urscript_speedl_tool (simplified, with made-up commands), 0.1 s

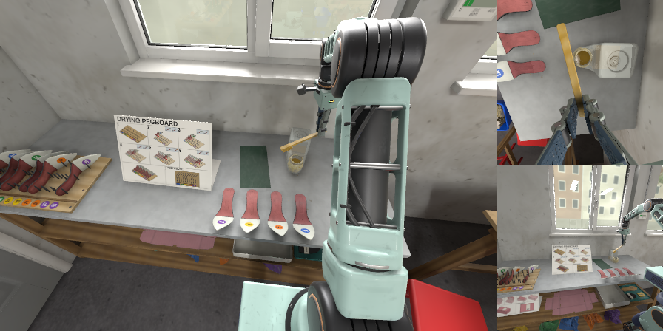R 276 493 615, 14 99 2, -5 -1 100, 13. Base. Head 6 49. Camera 763, 0 75 66, 100 0 0

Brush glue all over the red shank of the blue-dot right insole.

speedl(in_tool([0.019, 0.033, -0.007, -0.02, -0.70, -0.01]), a=5)
rq_move(238)
set_base([0.000, 0.000, 0.00])
set_head([0.00, 0.00])
